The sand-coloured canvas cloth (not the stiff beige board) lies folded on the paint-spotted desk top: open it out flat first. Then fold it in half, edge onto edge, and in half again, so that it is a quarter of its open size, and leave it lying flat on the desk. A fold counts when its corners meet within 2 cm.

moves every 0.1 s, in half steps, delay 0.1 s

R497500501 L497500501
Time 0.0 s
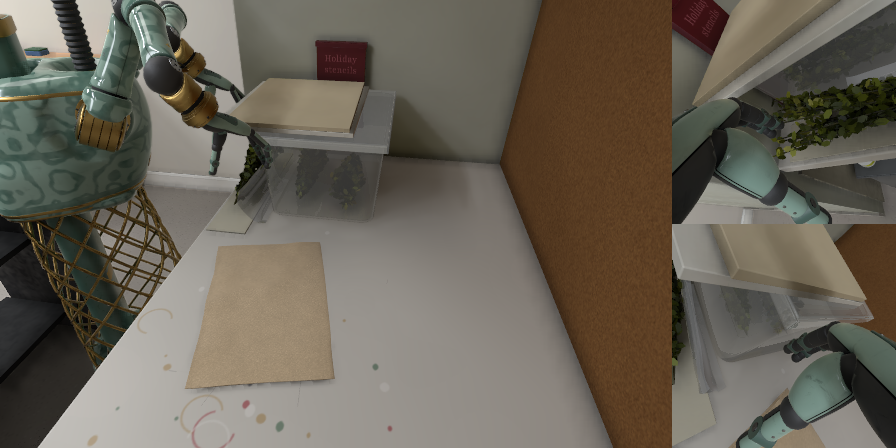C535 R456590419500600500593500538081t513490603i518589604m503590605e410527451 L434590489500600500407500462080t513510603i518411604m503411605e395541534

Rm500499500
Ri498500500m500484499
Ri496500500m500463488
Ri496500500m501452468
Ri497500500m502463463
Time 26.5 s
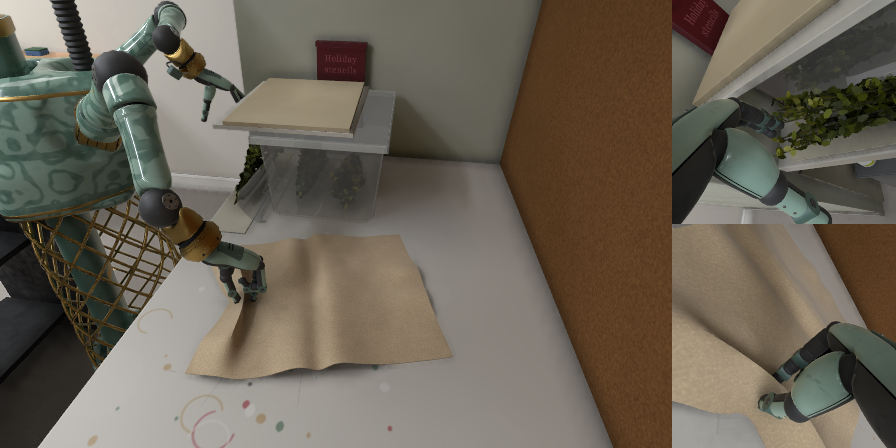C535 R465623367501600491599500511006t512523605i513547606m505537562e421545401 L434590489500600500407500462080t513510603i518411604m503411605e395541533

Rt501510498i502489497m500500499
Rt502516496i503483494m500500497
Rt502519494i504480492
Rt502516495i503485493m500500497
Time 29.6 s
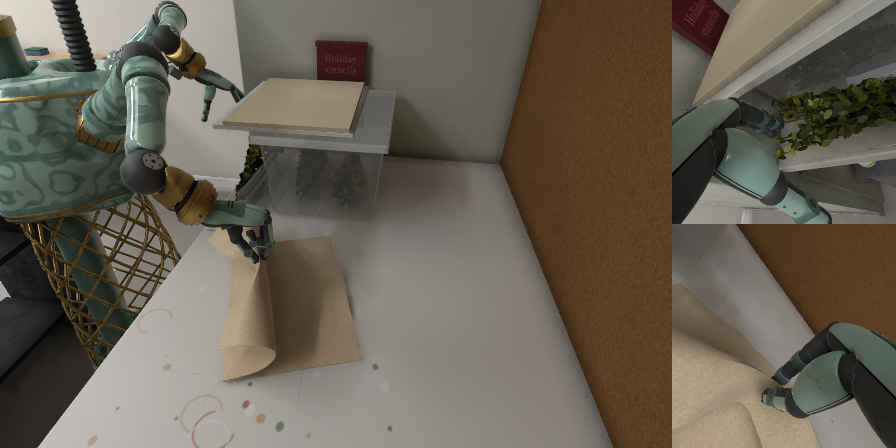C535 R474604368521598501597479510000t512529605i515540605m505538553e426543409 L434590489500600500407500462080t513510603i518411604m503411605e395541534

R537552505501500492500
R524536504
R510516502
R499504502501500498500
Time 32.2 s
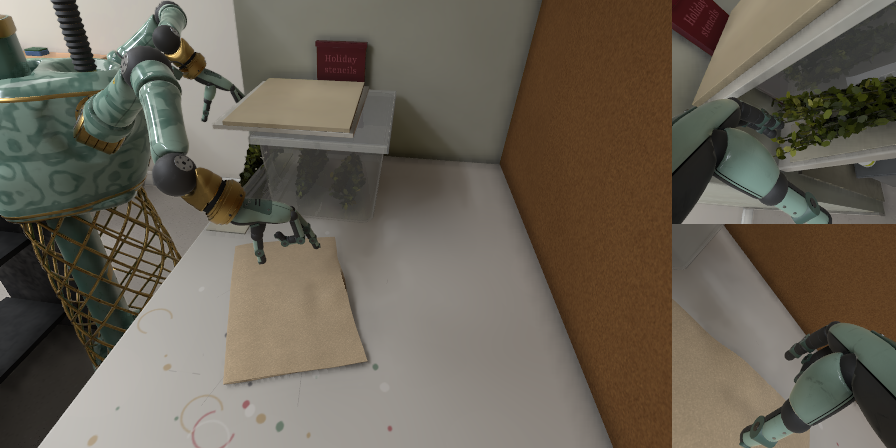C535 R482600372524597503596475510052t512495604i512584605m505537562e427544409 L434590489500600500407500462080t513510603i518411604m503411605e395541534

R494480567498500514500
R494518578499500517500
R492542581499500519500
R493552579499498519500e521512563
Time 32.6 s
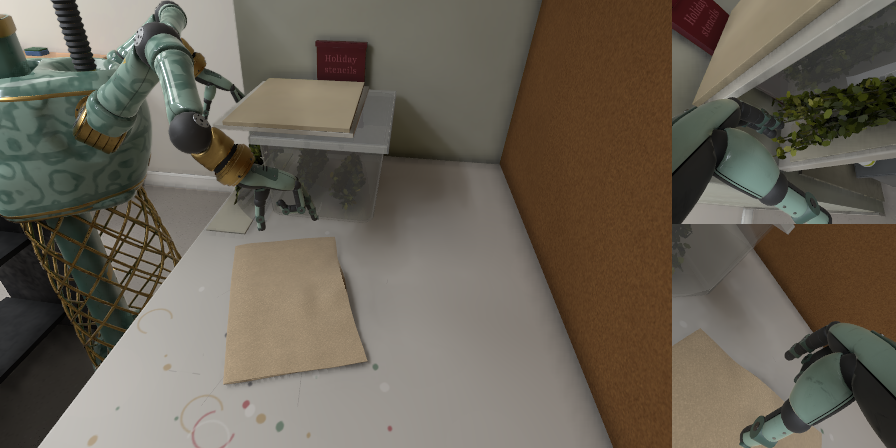C535 R481599387513599501599487510052t512495604i512584605m505537562e428538423 L434590489500600500407500462080t513510603i518411604m503411605e395541534

R493548573499498519500
R493538558498500514500
R494526541501500509500
R495512522500500504500
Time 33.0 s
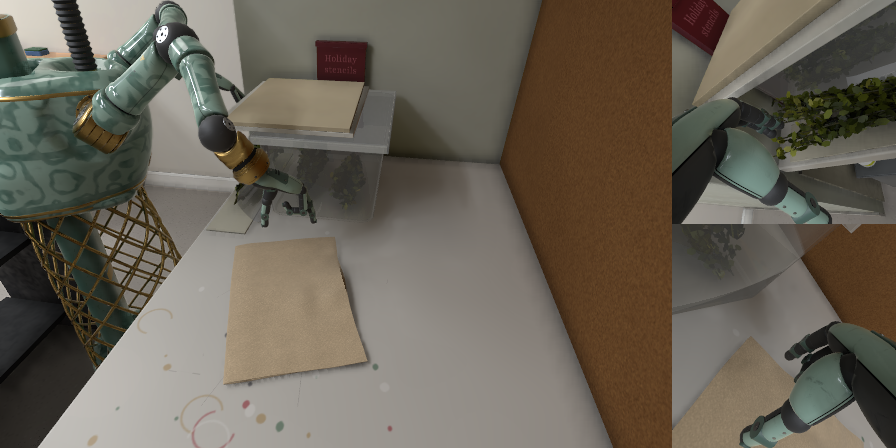C535 R480608401501600499599499510052t512495604i512584605m505537562e431540436 L434590489500600500407500462080t513510603i518411604m503411605e395541534

hold
hold
R496504500
R493526501500496500500
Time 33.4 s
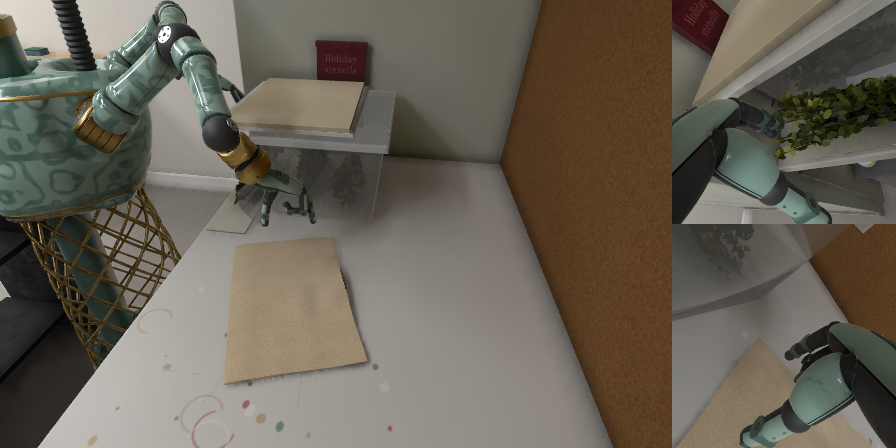C535 R479610402500600500599500510052t512495604i512584605m505537562e431540438 L434590489500600500407500462080t513510603i518411604m503411605e395541534

R492546503502494501500
R491550505503494499500
R490544502501496498500e518526488
R493526501
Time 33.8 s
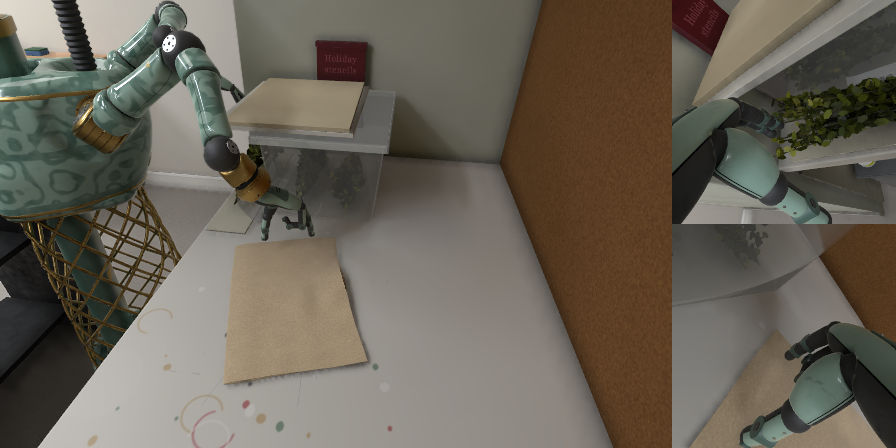C535 R478620403500600501599500514052t512495604i512584605m505537562e434544435 L434590489500600500407500462080t513510603i518411604m503411605e395541534

hold
hold
hold
hold
R497504501
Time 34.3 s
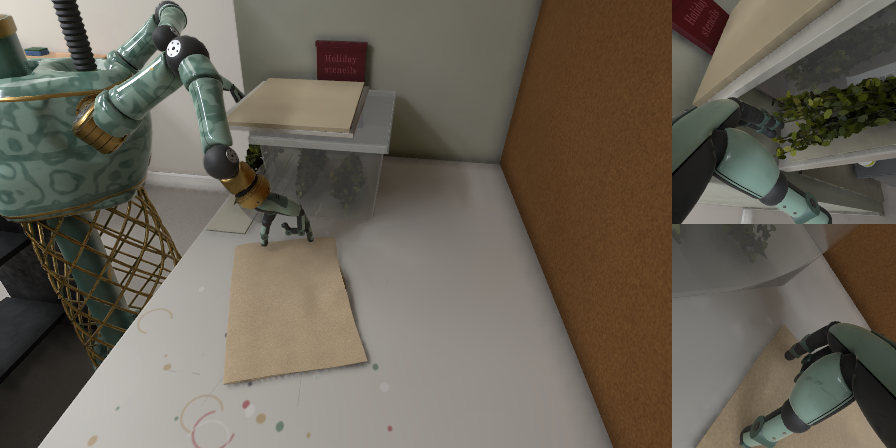C535 R478621403500600500599500514052t512495604i512584605m505537562e435545435 L434590489500600500407500462080t513510603i518411604m503411605e395541534

R497510501
R497512501
R497510501
R497510501
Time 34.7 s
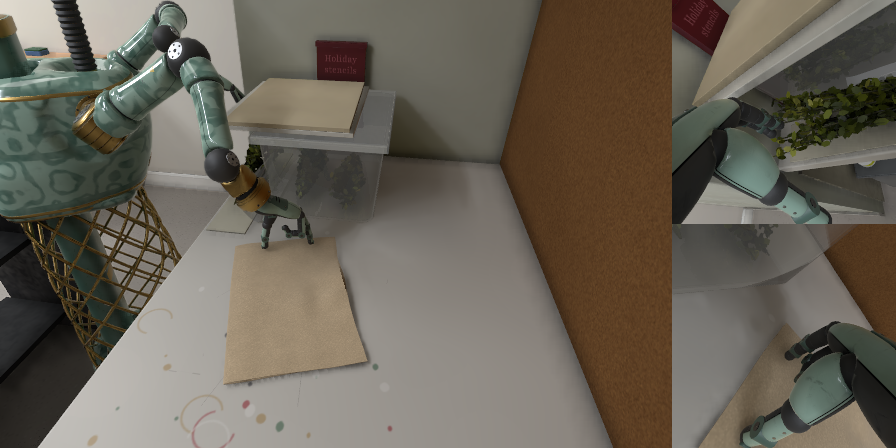C535 R478623403500600500599500514052t512495604i512584605m505537562e436546434 L434590489500600500407500462080t513510603i518411604m503411605e395541534

R496510500
R497498501t501501500
hold
hold
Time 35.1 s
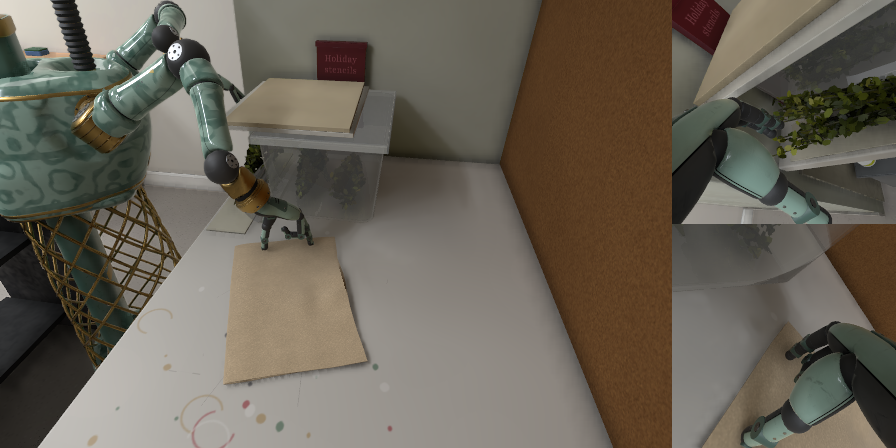C535 R478623403500600500599500514052t512496604i512584605m505537562e436546434 L434590489500600500407500462080t513510603i518411604m503411605e395541533

hold
Ri501499500
hold
Rt500506500i500494500
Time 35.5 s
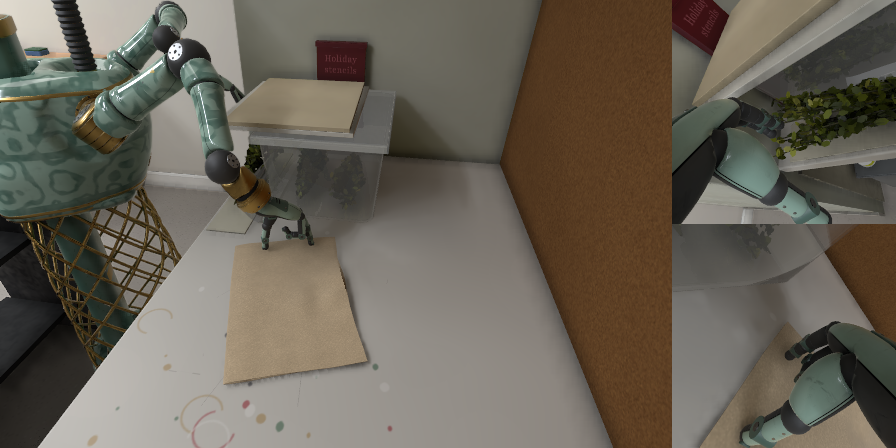C535 R478623403500600500599500514052t513495604i513583605m505537562e435546434 L434590489500600500407500462080t513510603i518411604m503411605e395541534

R497502501i500494500
R497504501499500502500t500506500i500494500
Rt500506500i500493500
Rt500507500i500493500
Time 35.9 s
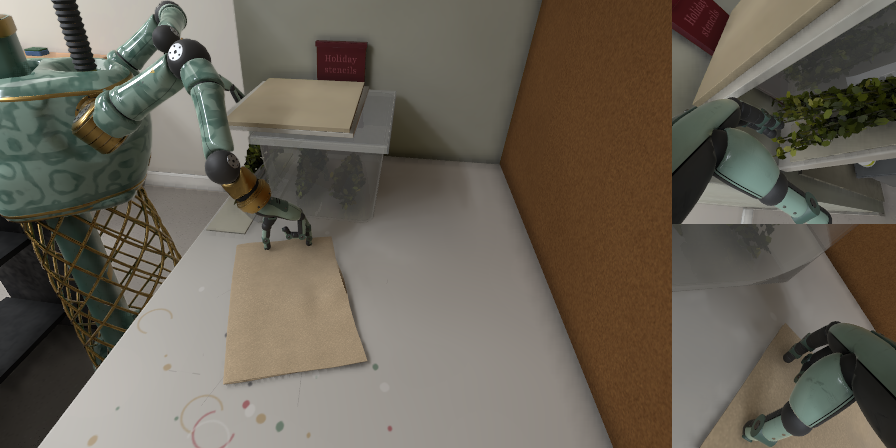C535 R478623403500600500599500514045t513500604i513579605m505537562e436546434 L434590489500600500407500462080t513510603i518411604m503411605e395541534

Rt500507500i500493500
R496502500501498498500i500492501
Rt500506501i500492501
R497504501501500498500i500493501
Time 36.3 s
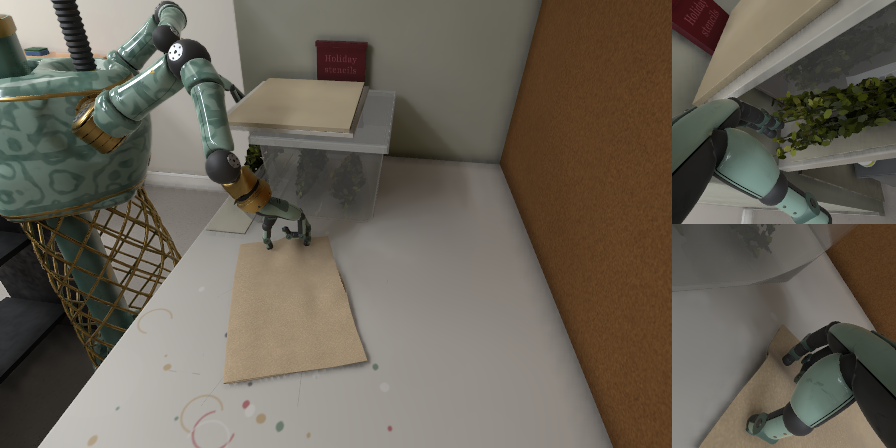C535 R478623403500600500599500515038t513504604i512574605m505537562e436546434 L434590489500600500407500462080t513510603i518411604m503411605e395541534

R497504501
Rt500504500i500495500
R500504500499500502500t501503500
Ri501495500
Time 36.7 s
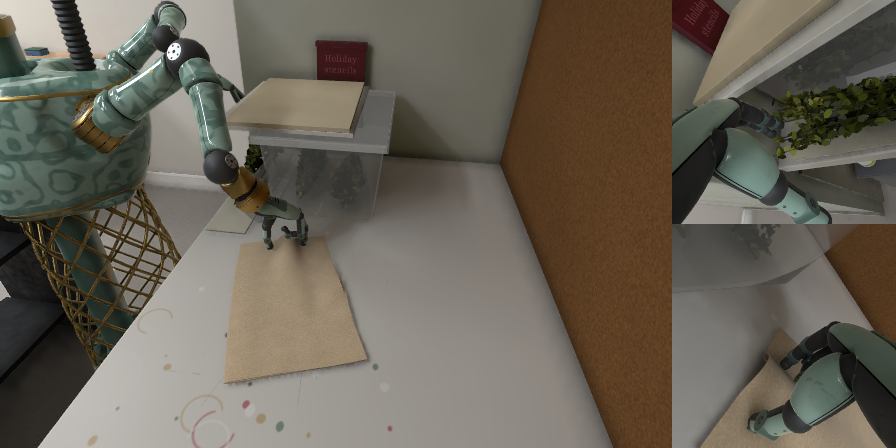C535 R478623403501600501599499515034t512506605i512569606m505537562e436546433 L434590489500600500407500462080t513510603i518411604m503411605e395541533

Rt501504500
Rt500504500i500495500
R496504500t500505500i500495500
R496504500500500500500i500495500
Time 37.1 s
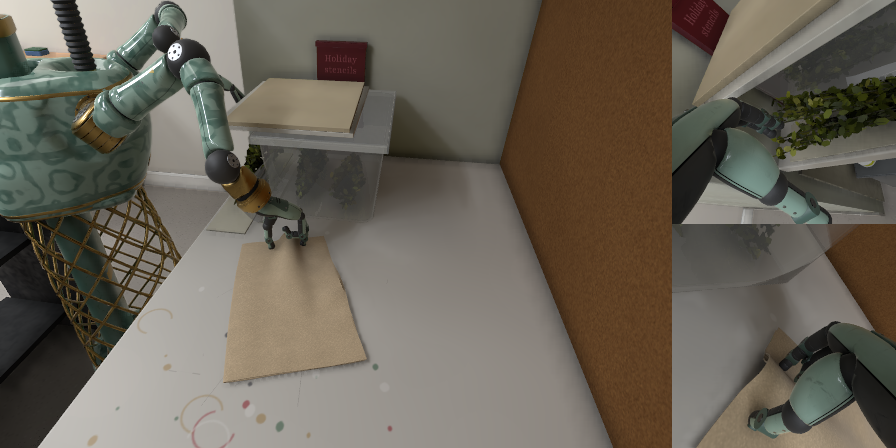C535 R478623403500600501599500515031t513508605i512566606m505537562e436546434 L434590489500600500407500462080t513510603i518411604m503411605e395541533

Rt500505500i500494500
hold
Rt500505500i500493500
Rt500505500i501493500
Ri501492500
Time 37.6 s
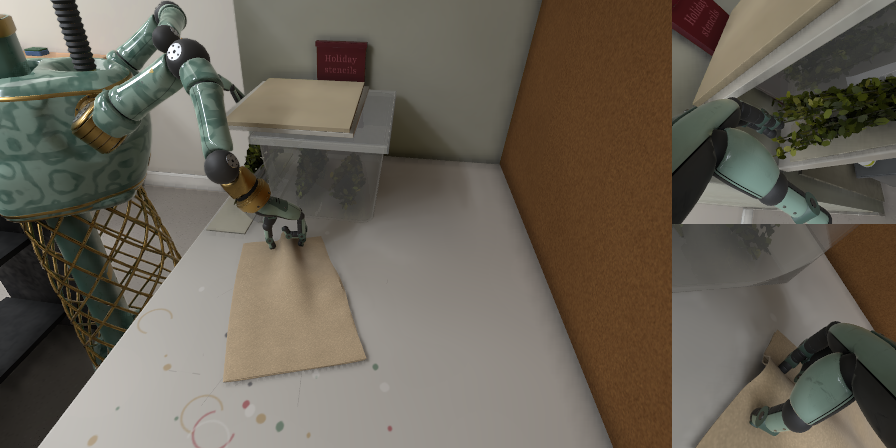C535 R478623403501600501599499515026t512510605i512562606m505537562e436546433 L434590489500600500407500462080t513510603i518411604m503411605e395541533

Rt500505500i501492500
Rt500505500i500491499
Rt501505500i501491499
Rt500506500i501492500
